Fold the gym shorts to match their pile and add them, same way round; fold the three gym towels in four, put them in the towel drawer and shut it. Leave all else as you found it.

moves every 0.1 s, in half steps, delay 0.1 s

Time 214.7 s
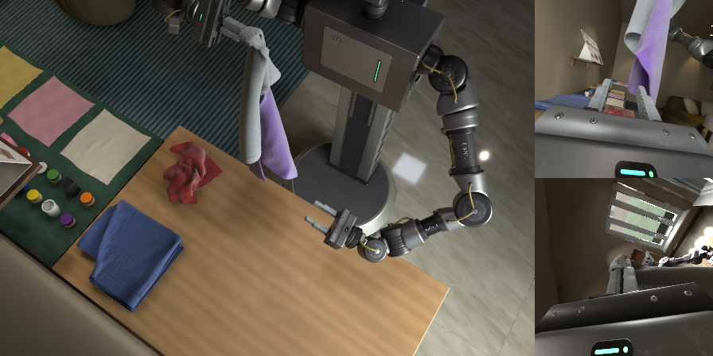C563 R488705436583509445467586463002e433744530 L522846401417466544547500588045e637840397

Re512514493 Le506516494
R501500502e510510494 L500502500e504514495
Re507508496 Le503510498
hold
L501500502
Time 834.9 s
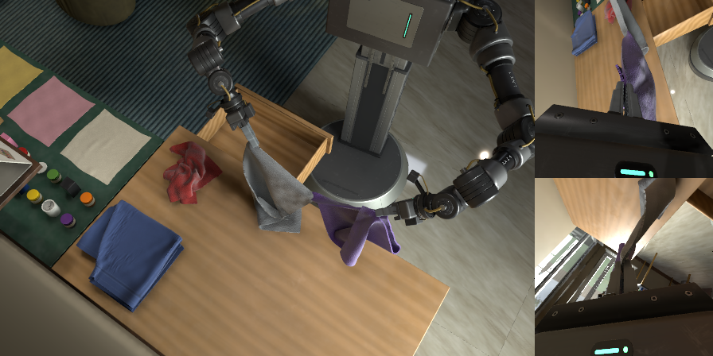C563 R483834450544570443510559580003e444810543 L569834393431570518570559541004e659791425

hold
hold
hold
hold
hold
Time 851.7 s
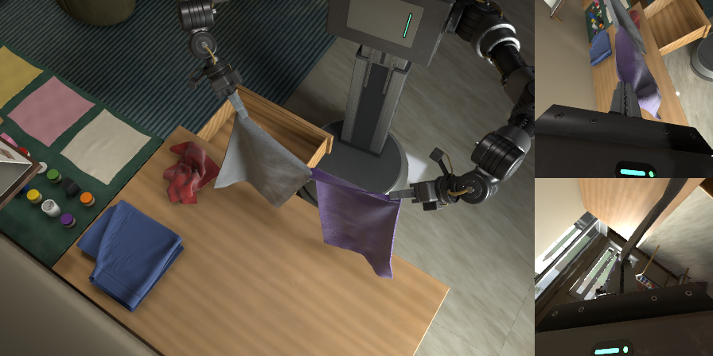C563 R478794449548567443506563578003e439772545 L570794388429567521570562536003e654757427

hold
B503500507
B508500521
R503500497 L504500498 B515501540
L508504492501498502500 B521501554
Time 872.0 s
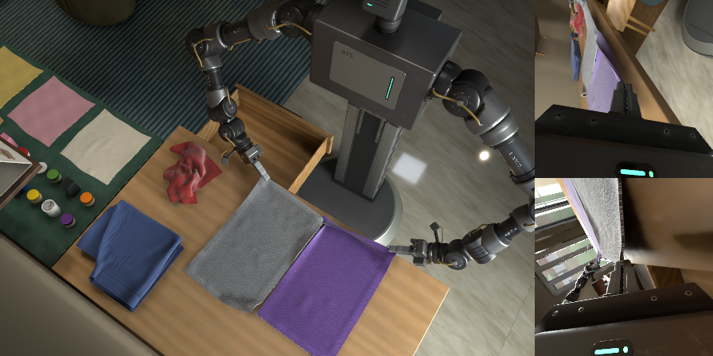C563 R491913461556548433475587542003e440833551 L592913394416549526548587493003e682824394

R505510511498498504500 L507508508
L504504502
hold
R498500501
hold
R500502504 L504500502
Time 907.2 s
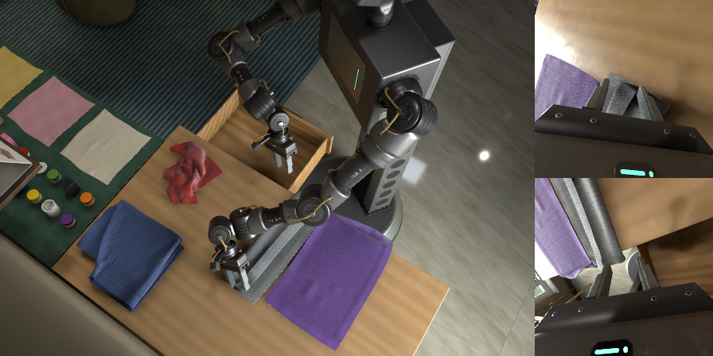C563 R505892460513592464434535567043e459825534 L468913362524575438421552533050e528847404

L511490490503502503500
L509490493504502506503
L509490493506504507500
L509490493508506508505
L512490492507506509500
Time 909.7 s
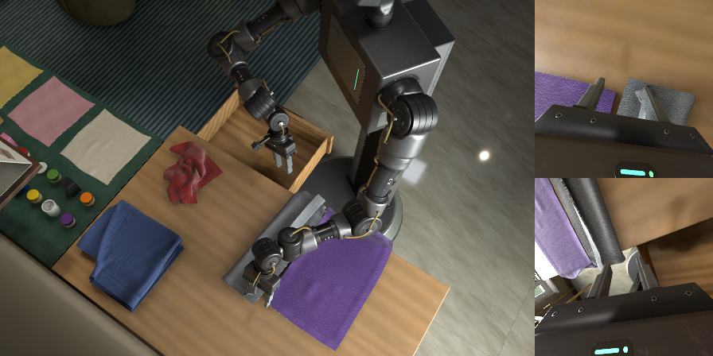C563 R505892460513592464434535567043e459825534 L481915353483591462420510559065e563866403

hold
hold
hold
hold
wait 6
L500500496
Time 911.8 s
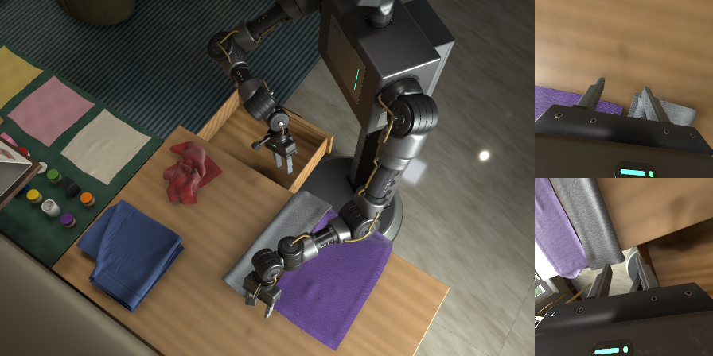C563 R505892460513592464434535567043e459825534 L482909344483591462420510559065e560864400

L504466500500500500495
L506466502
L506468502
L507472505501504503500
L508474506502508505500
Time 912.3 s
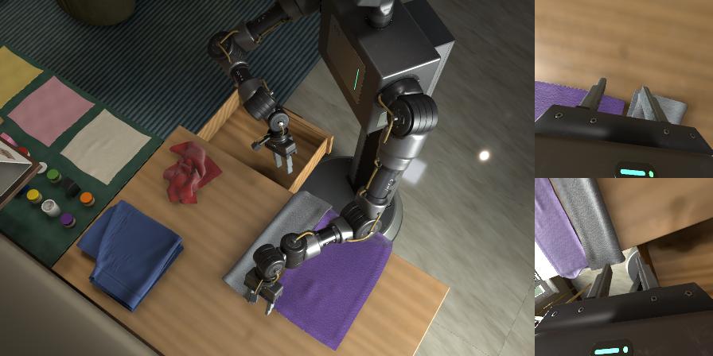C563 R505892460513592464434535567043e459825534 L483901345481591463421508560060e561864400

L512478512502508505500
L514478513502508505497
L517478516502508505500
L518480519503508508500
L518482519502508505500
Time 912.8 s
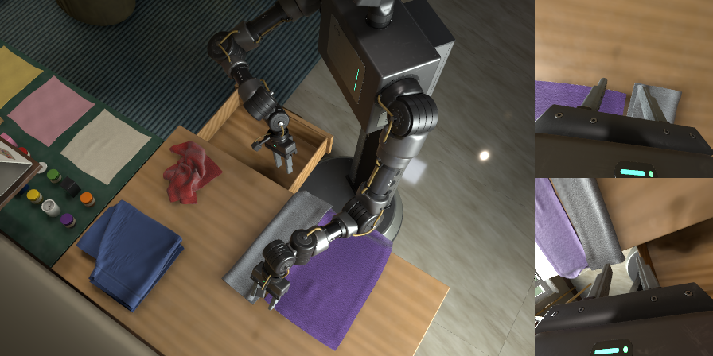C563 R505892460513592464434535567043e459825534 L487896348474590466425503566057e564868408

L518486519502506505500
L515488515501506503500
L512494512501504503500
hold
hold
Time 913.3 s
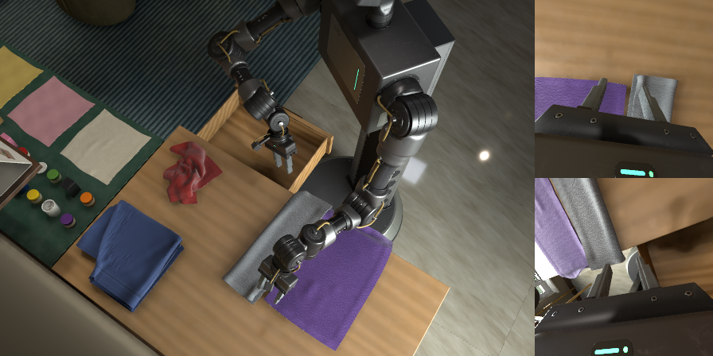C563 R505892460513592464434535567043e459825534 L490893352470590468427500569057e565870414

hold
R497498503503496503500 L500500500
R491498505503490508500
R485496509503484512500
R480494511504480517500
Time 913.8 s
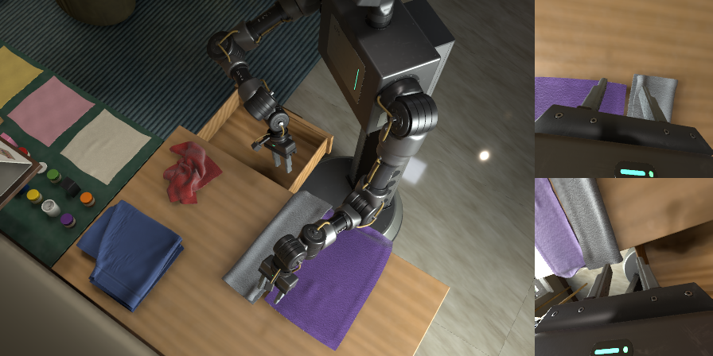C563 R503892461510594466428530563043e459823532 L490893351470590468427500569057e565870414

R475494513505478519500e488454477
R472494514506476522500e486442472
R470494515508474523500e489450476
R470494515508472523500e495466481
R469496517508472523500e493458480
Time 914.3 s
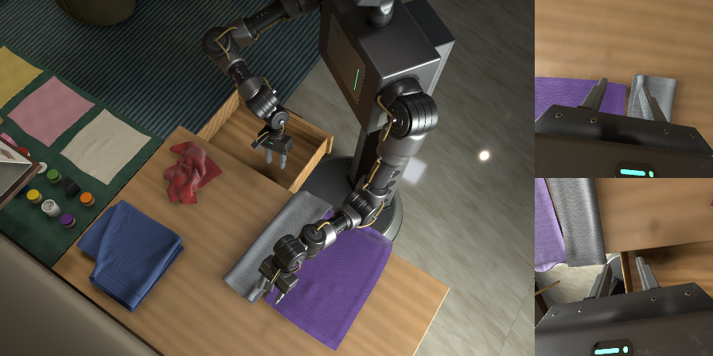C563 R496890465499596473412512546043e456811527 L490893351470590468427500569057e565870414

R469496517506474522500e494450478
R467494516506474522500e495456482
R467494516506474522500
R465496515508474523500
R464498517508474523503e499470487
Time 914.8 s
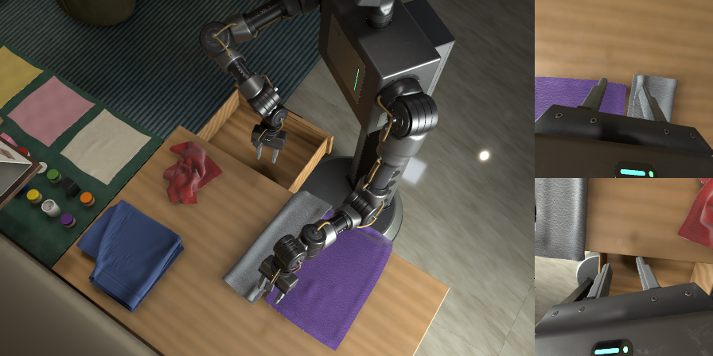C563 R487889469485596476403491523043e454802523 L490893351470590468427500569057e565870414

R462496517506474522500e497468492
R465496515506474522500
R464496517508474523500
R462498517508474523500
R461498516506474522500
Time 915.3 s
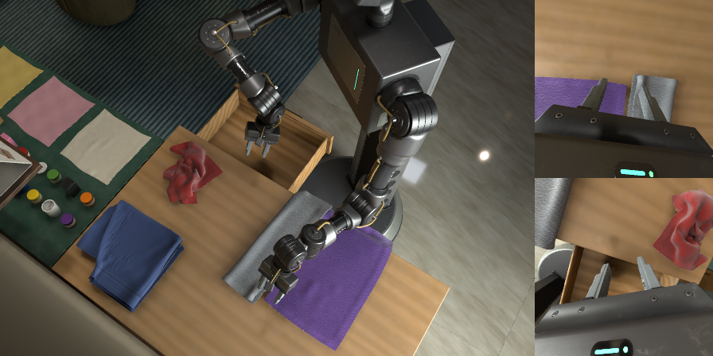C563 R477889474470593477405468496046e454796522 L490893351470590468427500569057e565870414

R460498518506474522500
R462498518509474519500
R461498520515476515500
R461500520519476512500
R460502522522478509500
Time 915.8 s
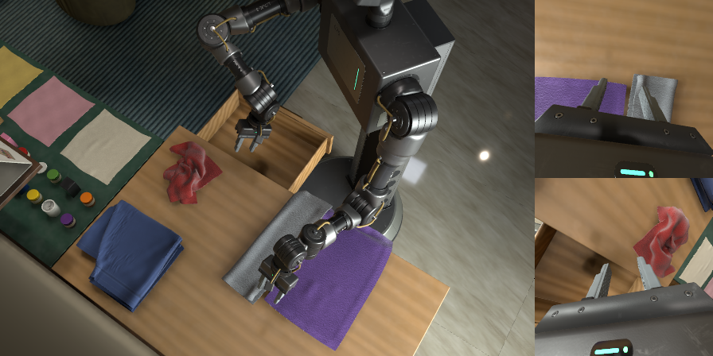C563 R467888478462590479413457473046e452793525 L490893352470590468427500569057e565870414

R462502523525478507500
R459502524527478507500
R457502525527478507500
R457504525525478507500
R455504524525478507500
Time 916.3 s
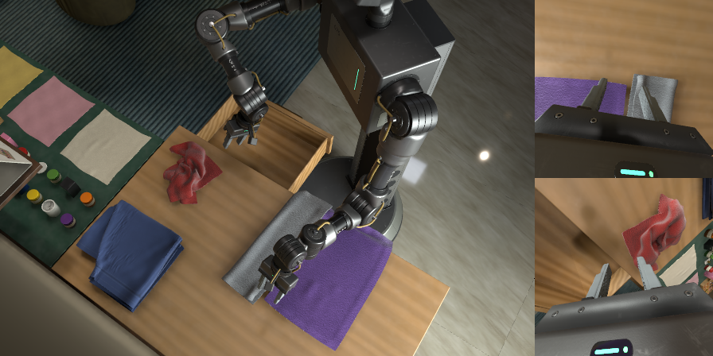C563 R455889485459591494425463445046e451790526 L490893351470590468427500569057e565870414

R455504524525478507500
R453502523525478507500
R452504525527476507500
R451506527527476509500
R451506527525478508500
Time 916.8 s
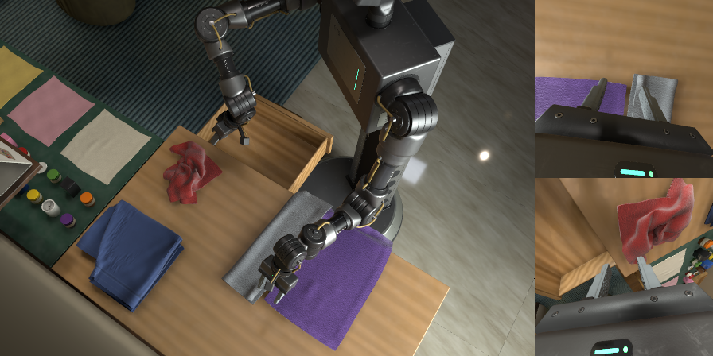C563 R444890491454589505440473425046e451788525 L490893351470590468427500569057e565870414

R448504525525478507500
R447504527527478507500
R448506525527478507500
R448506525525478508500
R450506524523480508500
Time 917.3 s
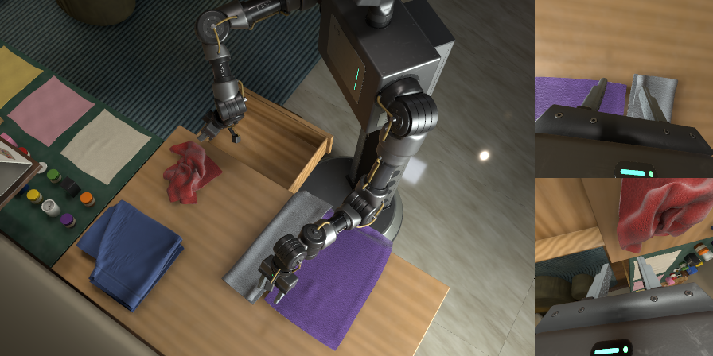C563 R429892499445582516460491409046e452788524 L490893351470590468427500569057e565870414

R455506524521482507500e499518508
R466504518515486504500e497518512
R475504513512490503500
R486500507
R497500503502498501500
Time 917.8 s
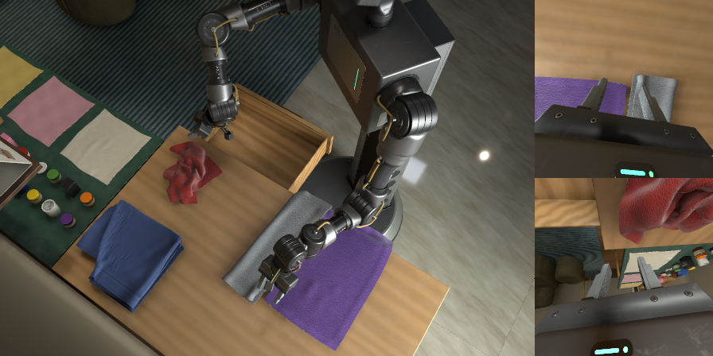C563 R422893502442579520469500405046e452791525 L490893352470590468427500569057e565870414

R500498500
R500500500
hold
L497498501
L488494503498500504500
L475486507495500507500
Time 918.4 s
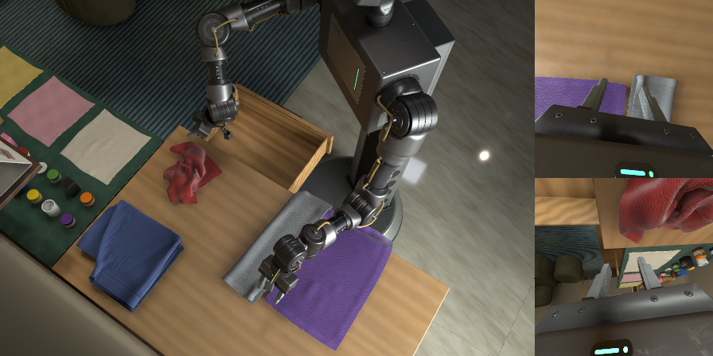C563 R422893502441579519469500405046e452791525 L490893352470590468427500569057e565870414

L464480513493498510500
L452472516492498514500
L441468525492498518500
L430462535492500523500
L425460548493502527500
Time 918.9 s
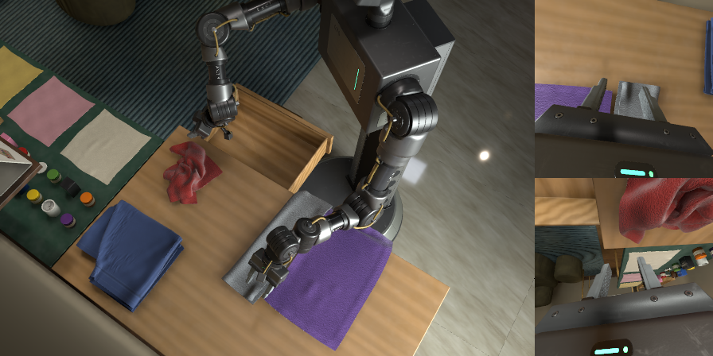C563 R422893502441579519469500405046e452791525 L478887356460583462427495568057e564869411

L420458559494502530500e499494482
L416456575495504533500
L417456591498506536500e500492480
L421460608503510538500e500494485
L430466622509512539500e503494484
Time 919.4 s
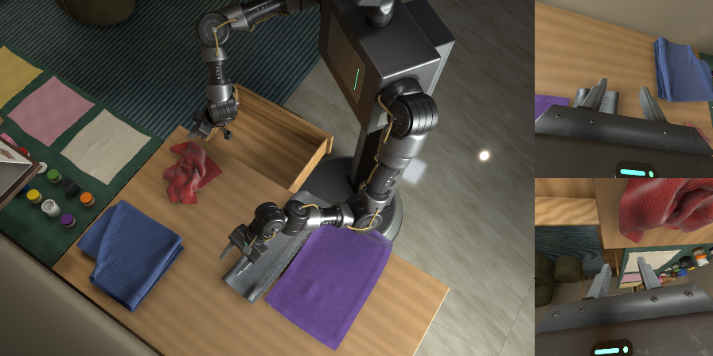C563 R422893502441579519469500405046e452791525 L455875378434565462434475571057e564867405

L442474634514516539500e503494482
L457480647518518538500e506494481
L476490651523520534500e508492477
L494498656529522530500e507490473
L513506647531522524500e507486468
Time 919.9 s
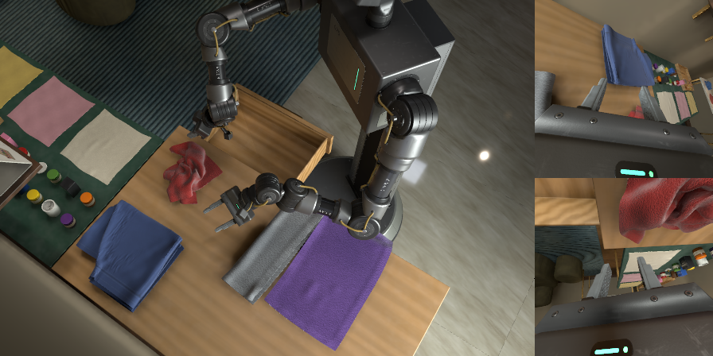C563 R422893502441579519469500405046e452791525 L446871416412545483458445572057e564865400

L531512640533522519500e507484464
L547518625536520513500e508480460
L561524607536518507500e507478457
L569528588534516502500e508476456
L577534574534514497500e507474457
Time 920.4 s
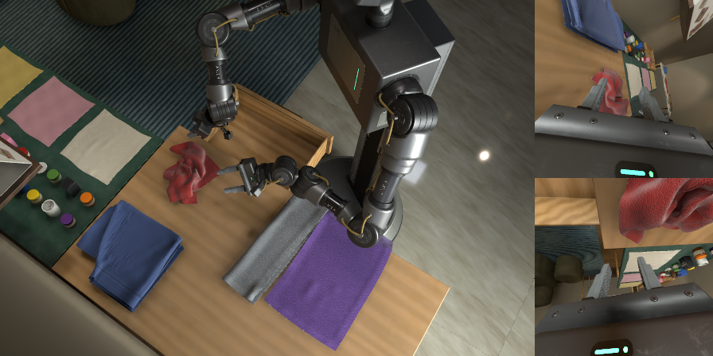C563 R422893502441579519469500405046e452791525 L457875444408537509474423558057e567860390

L581536561534510493500e509474458
L582536546533508490500e509476463
L580534537531508489500e510476463
L578534527527506488500e510476467
L571528517523504486500e508478471
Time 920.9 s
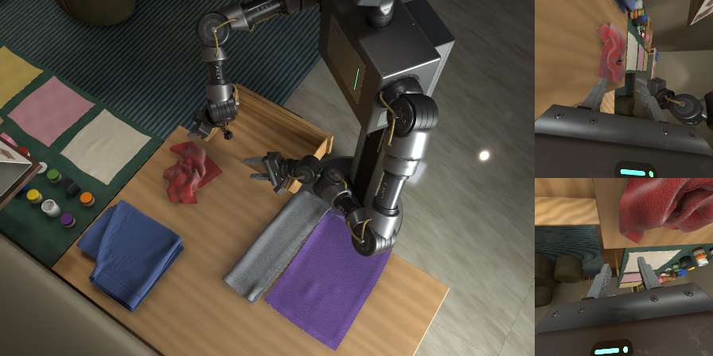C563 R422893502441579519469500405046e452791525 L480885458412539528471411534057e569854381

L566526513522502485500e508482475
L558522507519500486500e507484479
L546516505516500489500e507486483
L536512502512500492500e506488487
L525510502509500495500e504492491
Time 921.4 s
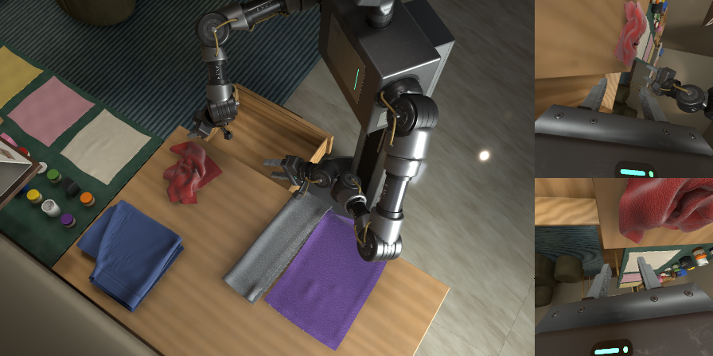C563 R422893502441579519469500405046e452791525 L493890460417543535462410520057e571850375

L515506500e501496494
L506502501501500498500e499498497
hold
hold
hold
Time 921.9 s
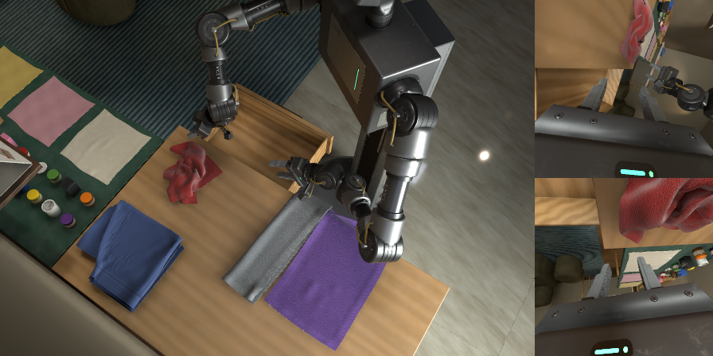C563 R422893502441579519469500405046e452791525 L496891460418544536460410518057e571849375

L500500500 B496500505
B483500519
R503498499 B468499537
L511496500 B460498548
B462498545
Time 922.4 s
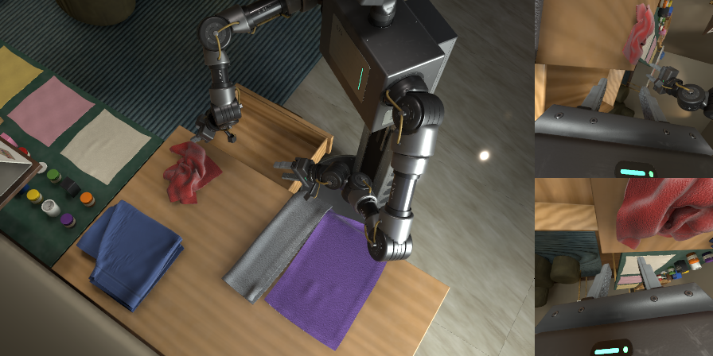C563 R430894494441579515476500403046e461791518 L506891457416545530458410515057e593849379

B474499529
B490500511
R480514502 L479506499 B500500506
B502500515
B501500528
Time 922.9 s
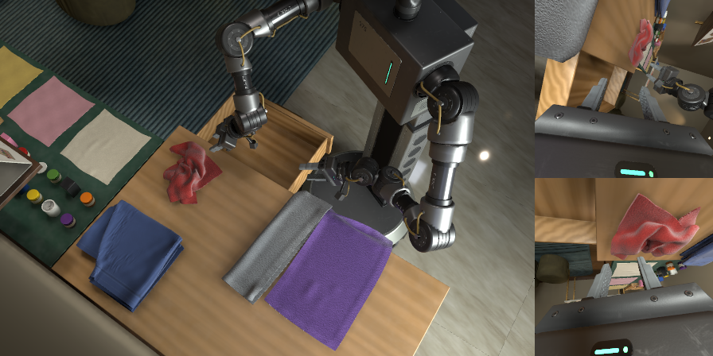C563 R440894486439579510484500401046e466791512 L519891455413544523457410511057e609849383

R514490497 B500500539
R514490497 B499500548
R502498497 L503500500 B499500556
B500500563
R496504499500498500500 B501500569
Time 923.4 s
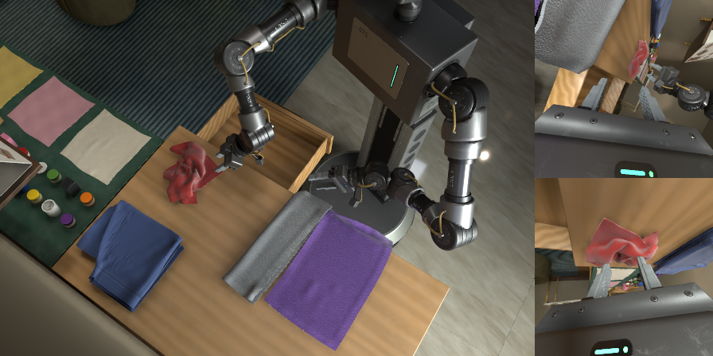C563 R448893460438579500501500400046e469791488 L531891443410544508456410504057e633849387

L501500499 B500500574
L507498499 B500500577
B500500580
B500500581
B500500581
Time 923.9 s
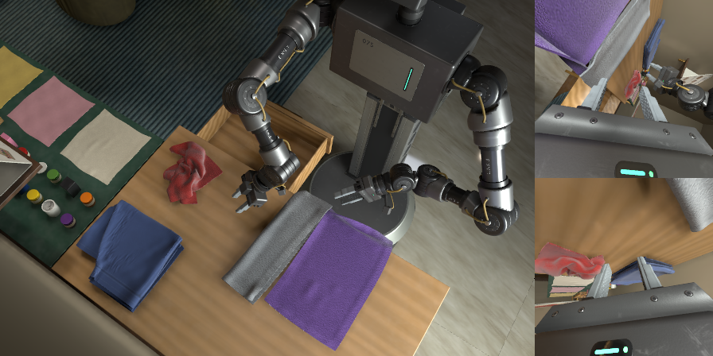C563 R472893416441579480533500405046e482791452 L556891426412544480457410490057e668849403

B500500579
B500500576
B500500574
B500500568
B500500559
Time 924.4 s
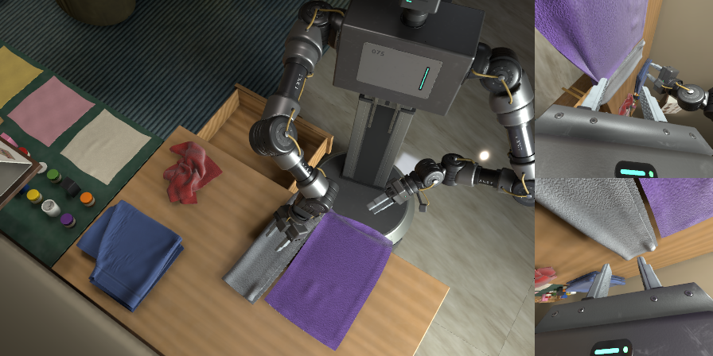C563 R501893388448579466555500417046e503791423 L580891419420544458461410480057e695849428

B500500552
B500500543
R498500500 L498500500 B500500535
L498500500 B500500524
R496500502 B500500514
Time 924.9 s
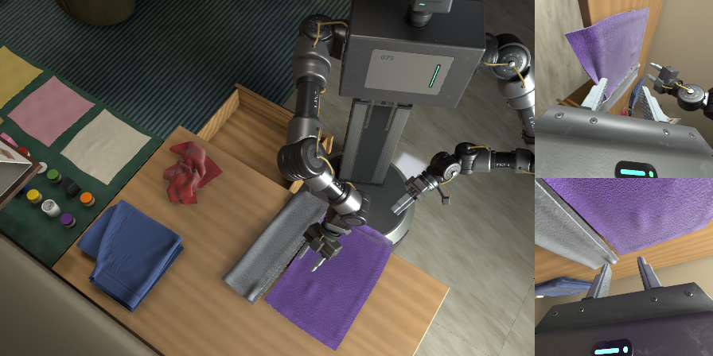C563 R523893374455579458569500427046e518791410 L596891418429544446465410473057e707849444

R494500503500502500500 L496500500 B503500508
B514500516
R500500498 B529501531
R505504492 L503504492 B539501543
B540502543
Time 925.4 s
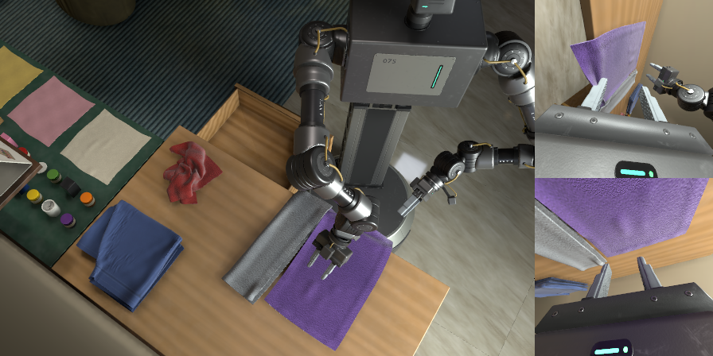C563 R535892358459578453575500434046e526791394 L603890409434544439468410470057e711850443

R504504494 B531501533
B515500516
R493492514 L495492514
R491490520
hold
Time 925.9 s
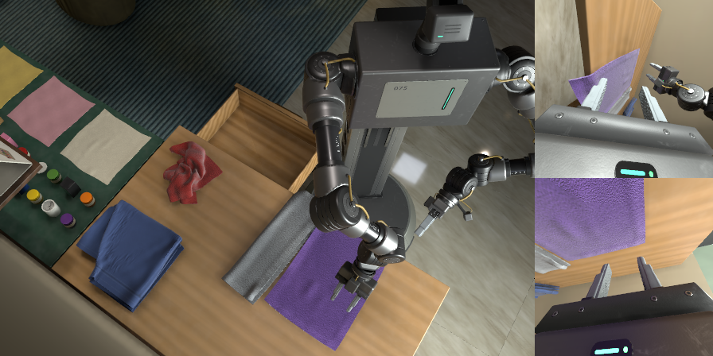C563 R544893346461579452579500438046e533791382 L609891401438544435469410468057e715850443

hold
hold
hold
hold
hold
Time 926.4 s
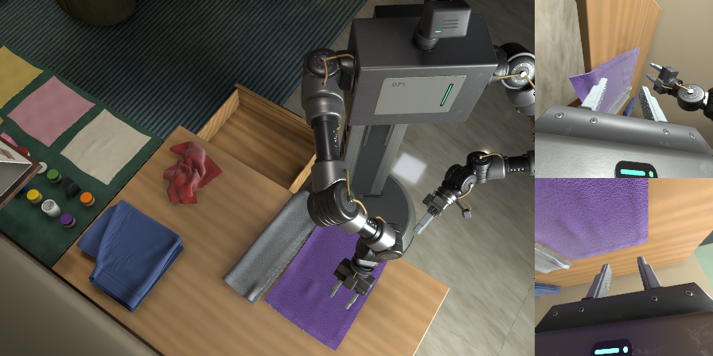C563 R544894345461579452578501438046e533791382 L609891400438544435470410468057e715849442

hold
hold
R501508488 L502508502
R497510482e490514501 L501516510498498502500
R493514478e486518501 L501522520
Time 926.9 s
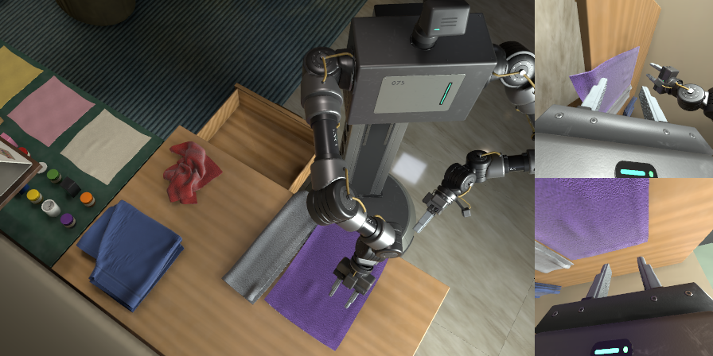C563 R544894345461578452579501438046e532792382 L609892401438544435470410468057e714850444

R492518471500498500500e484526503 L500530528498498502500
R492524464 L500536528496498504500
R490526459 L498542528496496504503
R492526462500498498500 L495542524496496504500
R492526466 L493542522
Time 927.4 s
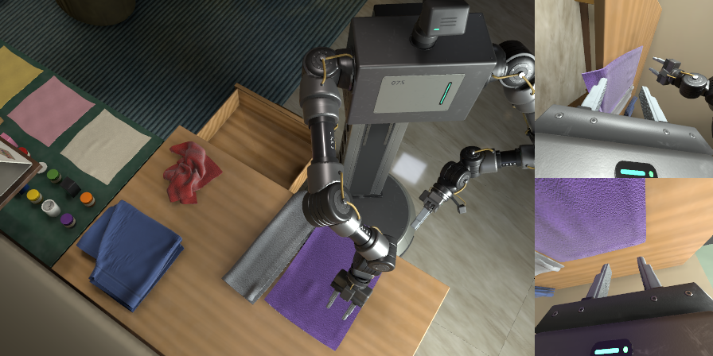C563 R542899336462579451579501439046e531798383 L609900408438540432473408470060e711856452

R490526469 L489544517496496504500
R492524471 L485542513496496504500
R493524474 L483544511496496504500e463526516
R495526474 L483544509496494502500e461526514
R493526476 L481544509496494502500
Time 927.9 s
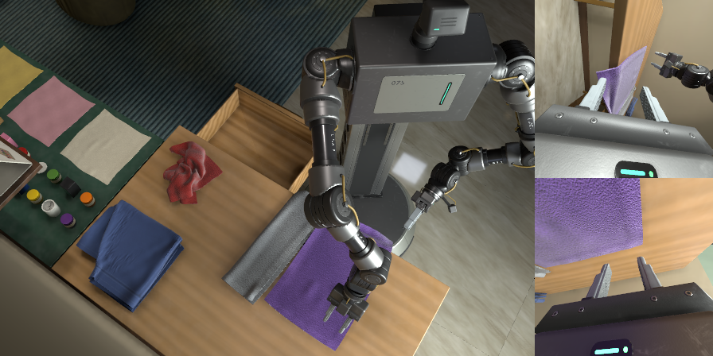C563 R539907327463579451579500439046e533804384 L605913412440535428477406473060e703863457

R493524478 L479544509498494502500
R493522482 L480540505498496504500
R495520486 L480538501498496504500
R497514490 L484530499498496502500
R498510492 L488522501
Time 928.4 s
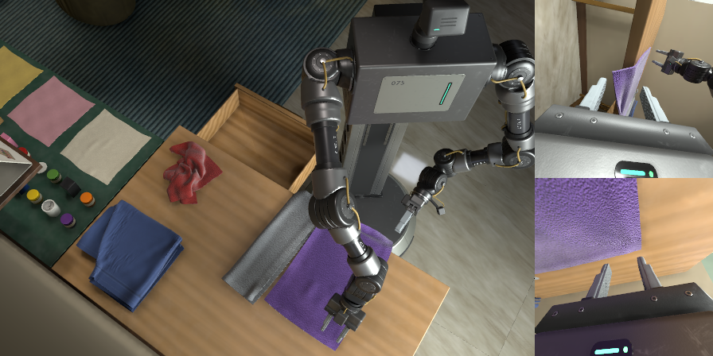C563 R538912323463579451579500439046e535811386 L601922413442532425481405475060e692869462

R498506496 L494510500
hold
hold
hold
hold
R500500500e490508501
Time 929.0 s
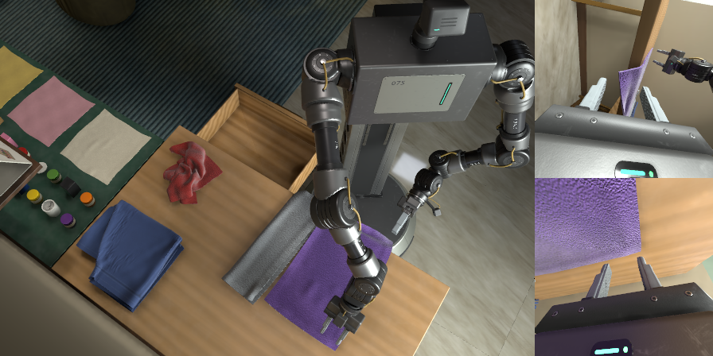C563 R538913322463579451579500439046e536811386 L599924413442532425481405475060e691869463

Re484510503
hold
hold
hold
R500502498 L498502498
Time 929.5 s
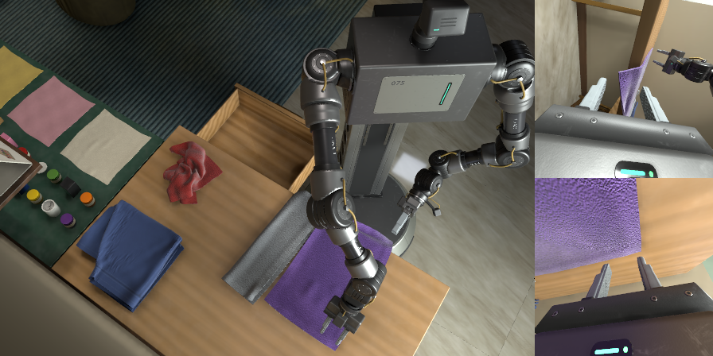C563 R537913322463579451579500439046e534813387 L599924413442532425481405475060e691869463

R500504498 L494504494498500500504
R498506496 L491506487
R498508494 L489506483500500500506
R496510494 L487506481e485502483
R496510494 L485504477
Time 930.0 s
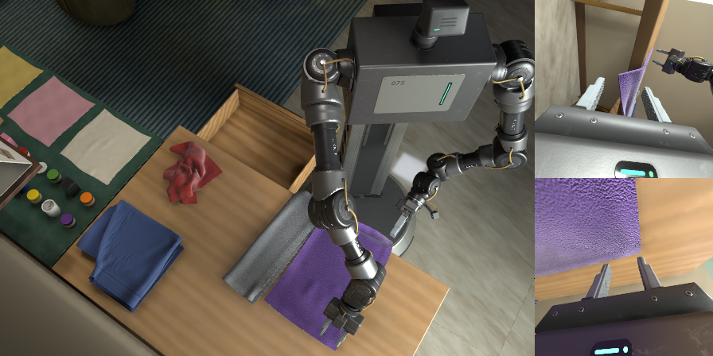C563 R537915321463579451579500439046e535815388 L597926409442531425481405475066e688870461

R496510494 L483502475
R496508494 L481498473
R496508496 L483498477
R496508496 L487496481500500500490
R498508496 L495490490
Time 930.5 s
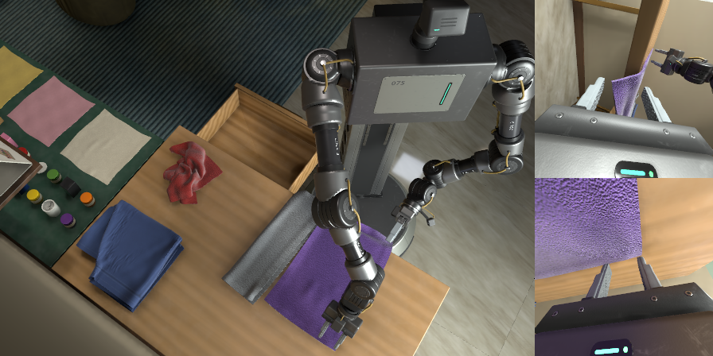C563 R536917320463579451579500439046e538817389 L593926403442531425481405475066e684870457

R498508496 L500482498500500500480
R498510498 L504474502
R500510500 L504470502500500500493e517492491
R500508500 L504472502e515492491
R500508498 L504476502500500500497e512494495
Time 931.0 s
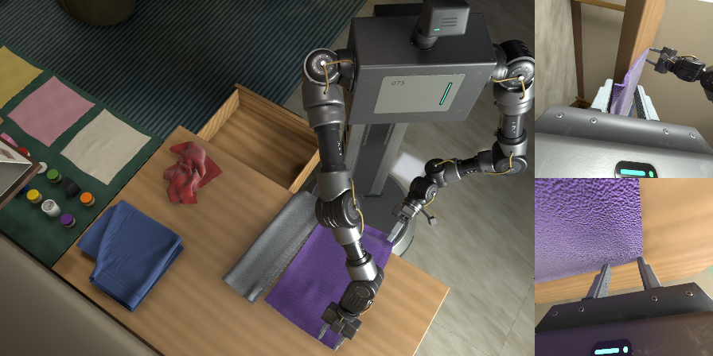C563 R536920319462579451579500439046e540820390 L593919403442531425481405475040e688869455

R500508500 L504484502e510498499
R498508500 L502488502e506498498
L500494500
hold
hold
